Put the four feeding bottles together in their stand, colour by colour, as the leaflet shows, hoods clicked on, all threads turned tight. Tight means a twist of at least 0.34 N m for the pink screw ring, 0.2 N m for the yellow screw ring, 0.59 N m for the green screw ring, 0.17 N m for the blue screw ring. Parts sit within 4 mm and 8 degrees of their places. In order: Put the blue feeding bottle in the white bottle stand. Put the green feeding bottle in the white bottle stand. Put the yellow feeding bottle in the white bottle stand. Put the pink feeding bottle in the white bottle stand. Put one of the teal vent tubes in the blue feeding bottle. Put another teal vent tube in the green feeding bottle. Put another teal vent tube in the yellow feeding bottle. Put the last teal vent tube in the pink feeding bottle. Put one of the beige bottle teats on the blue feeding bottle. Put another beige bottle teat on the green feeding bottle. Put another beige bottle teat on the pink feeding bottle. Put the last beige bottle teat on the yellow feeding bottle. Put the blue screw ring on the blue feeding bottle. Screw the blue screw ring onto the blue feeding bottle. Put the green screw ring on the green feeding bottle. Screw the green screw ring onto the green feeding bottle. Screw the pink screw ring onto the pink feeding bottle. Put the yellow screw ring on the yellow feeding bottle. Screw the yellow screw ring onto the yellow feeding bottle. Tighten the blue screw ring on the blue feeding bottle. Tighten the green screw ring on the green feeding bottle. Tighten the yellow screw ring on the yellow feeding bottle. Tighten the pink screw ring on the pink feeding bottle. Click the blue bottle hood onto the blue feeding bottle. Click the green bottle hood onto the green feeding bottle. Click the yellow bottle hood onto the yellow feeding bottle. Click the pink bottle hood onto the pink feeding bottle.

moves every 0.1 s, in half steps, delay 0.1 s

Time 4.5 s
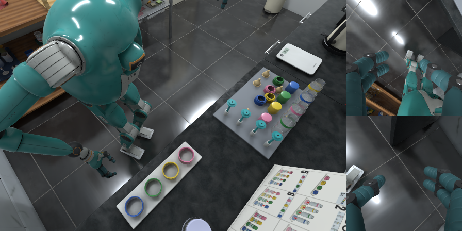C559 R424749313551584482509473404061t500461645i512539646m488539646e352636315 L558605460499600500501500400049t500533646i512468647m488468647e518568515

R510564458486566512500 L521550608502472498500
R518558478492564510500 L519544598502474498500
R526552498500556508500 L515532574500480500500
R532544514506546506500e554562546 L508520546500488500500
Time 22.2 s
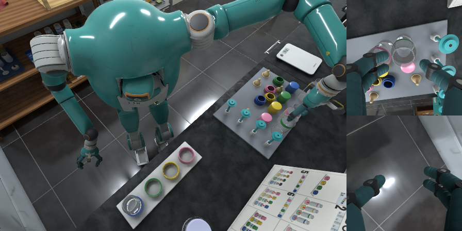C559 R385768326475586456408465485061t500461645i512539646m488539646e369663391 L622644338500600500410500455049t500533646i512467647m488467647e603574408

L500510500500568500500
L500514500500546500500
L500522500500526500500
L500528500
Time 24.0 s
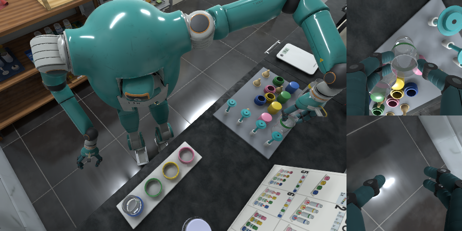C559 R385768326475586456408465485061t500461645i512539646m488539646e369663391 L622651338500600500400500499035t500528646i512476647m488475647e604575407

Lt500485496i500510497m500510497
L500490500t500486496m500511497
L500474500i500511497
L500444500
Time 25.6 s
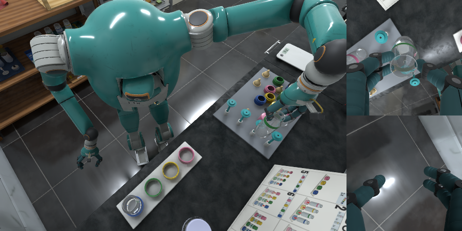C559 R385768326475586456408465485061t500461645i512539646m488539646e370663391 L584621320501600500401501485033t500526645i512476647m488476647e605574390

L372504445500490502500
L374504447500490502500
L374504447500490502500e455498388
L374506445500490502500
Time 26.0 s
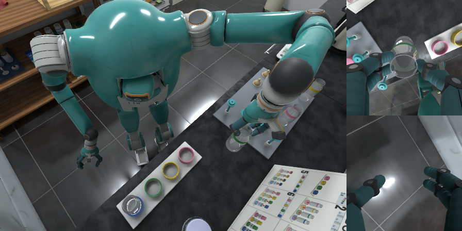C559 R385768326475586456408465485061t500461645i512539646m488539646e369663391 L552622306501600500403501477033t500526645i512476647m488476647e597576359

L374504445498490502500
L374512447498490502500
L378524449500490500500
L380538449500490500500
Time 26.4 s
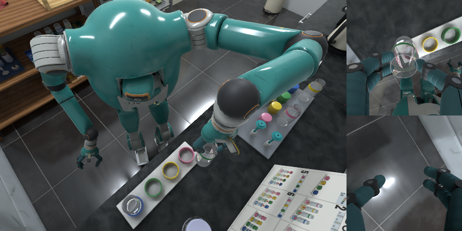C559 R385768326475586456408465485061t500461645i512539646m488539646e369663391 L528624295500600500405500470033t500526645i512476647m488476647e585577341

L382548449500490502500e407516427
L386552451498490502500
L394550455498490500500
L416544465
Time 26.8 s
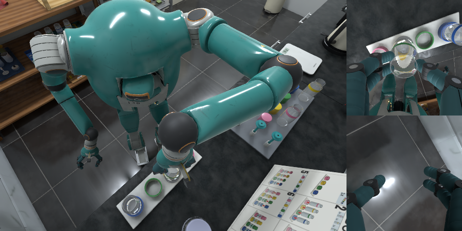C559 R385768325475586456408465485061t500461645i512539646m488539646e370663391 L502633284501600501407501463033t500526645i512476647m488476647e564580323

L442528475498496502500
L470516486
L490506494
hold
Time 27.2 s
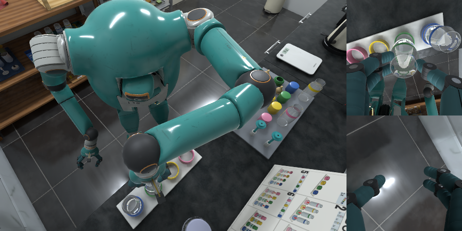C559 R385768326475586456408465485061t500461645i512539646m488539646e370663391 L488640277500600500409501459033t500526645i512476647m488476647e551584317

hold
L502512502
L502526504498500498500
L502540502
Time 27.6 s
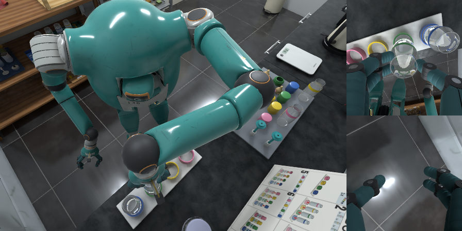C559 R385768326475586456408465485061t500461645i512539646m488539646e370663391 L488641277500600500409500459033t500526645i512476647m488476647e551584317

L500544500
L500536500
L500522500
L500510500
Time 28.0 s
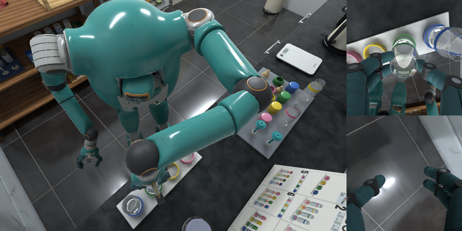C559 R385768326475586456408465485061t500461645i512539646m488539646e370663391 L489650278501600499409501459033t500526645i512476647m488476647e551589316

hold
L500500500
hold
Lt500490497i500508497m500508498
Lt500497499i500503499m500503499
L500498500t500501500i500499500m500499500
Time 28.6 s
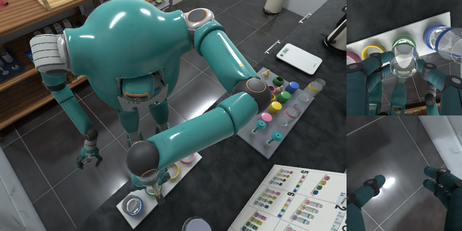C559 R385768326475586456408465485061t500461645i512539646m488539646e370663391 L488651278501600499409501459033t500526645i512476647m488476647e551590316

L500496500t500502500i500498500m500498500
L500494500t500503500i500497500m500497500
L500482500t500504500i500496500m500496500
L504468502t500506500i500493500m500494500
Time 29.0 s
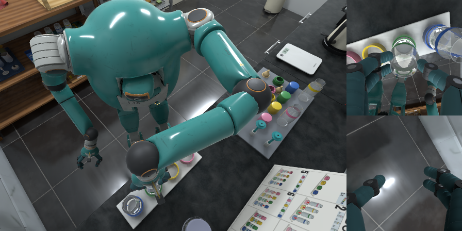C559 R385768326475586456408465485061t500461645i512539646m488539646e370663391 L488651278501600499409501459038t500529646i512474647m488474647e551589316

L518460510500498500500t500504500
L538464522
L568478537500496500500
L596492553500494500500
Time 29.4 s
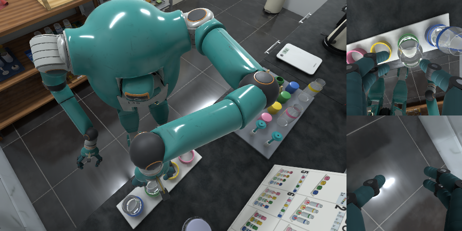C559 R385768326475586456408465485061t500461645i512539646m488539646e370663391 L493643280501600499409500458049t500533646i512468647m488468647e556585318

L613500563502492500500
L615500565502490500500e605492575
L617500565502488500500e601488587
L617500565502488500500
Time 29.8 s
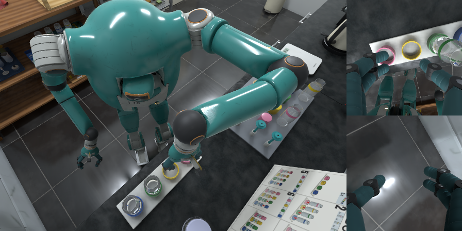C559 R385768326475586456408465485061t500461645i512539646m488539646e370663391 L515642293501600499412500453049t500534646i512467647m488468647e578584332

L617502565502488500500
L617500563500488500500
L617500565500488498500
L617500565502488498500e547480628
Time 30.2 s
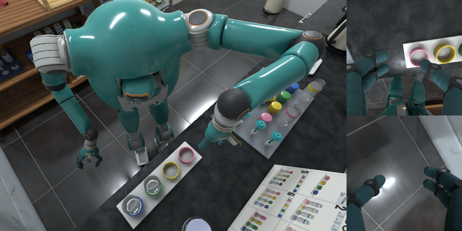C559 R385768326475586456408465485061t500461645i512539646m488539646e369663391 L541642308500600499417500445049t500534646i512467647m488468647e598582356

L617500565502488500500e533476634
L617500565500488500500
L619500565500488498500
L617500565502488498500
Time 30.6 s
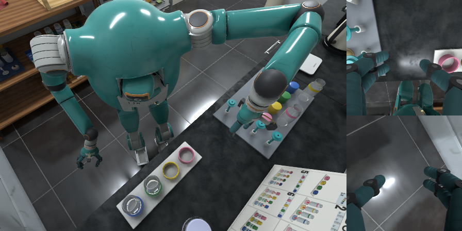C559 R385768325475586456408465485061t500461645i512539646m488539646e369663391 L566642323500600499422499437049t500534646i512467647m488468647e605578386

L617498565502488500500
L617500565500488500500
L617500565500488498500
L615500565502488498500e477486566
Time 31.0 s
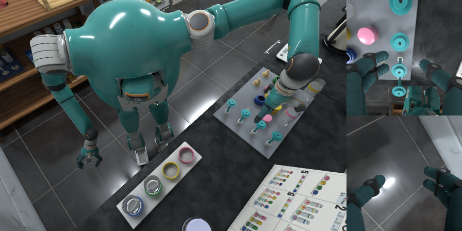C559 R385768326475586456408465485061t500461645i512539646m488539646e369663391 L591642338500600499428499431049t500534646i512467647m488468647e602572411

L615500565502488498500
L617500565500488500500
L617500567500490500500
L617500567500490498500
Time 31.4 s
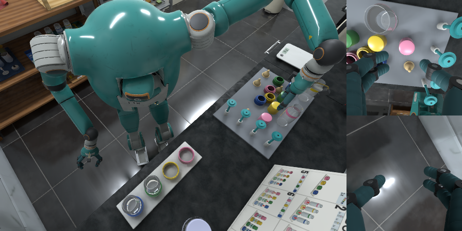C559 R385768326475586456408465485061t500461645i512539646m488539646e369663391 L616642353500600500435499424049t500534646i512467647m488468647e597569423

L615500565502488498500
L615500565502488498500
L615500565500488498500e512514486
L615502565500488498500
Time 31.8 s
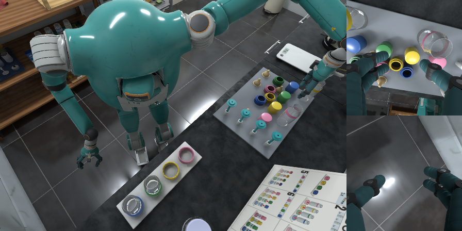C559 R385768326475586456408465485061t500461645i512539646m488539646e369663391 L641642368500600500442500419049t500534646i512467647m488468647e596569424

L609504561500490498500
L596506555502490500500
L568506537502492500500
L542508522500496498500
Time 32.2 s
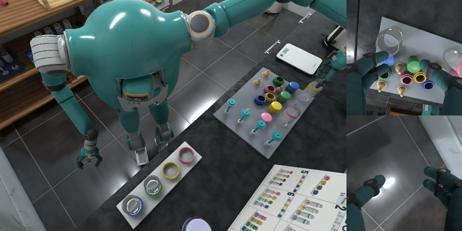C559 R385768326475586456408465485061t500461645i512539646m488539646e369663391 L665643382499600500449499414049t500534646i512467647m488468647e601573417

L520504510
hold
L500500500
hold
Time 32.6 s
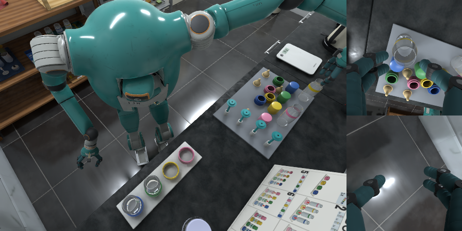C559 R385768326475586456408465485061t500461645i512539646m488539646e369663391 L671643385500600499450499413049t500534646i512467647m488468647e602575413

L500504500
L500518496
L498534494
L500536496
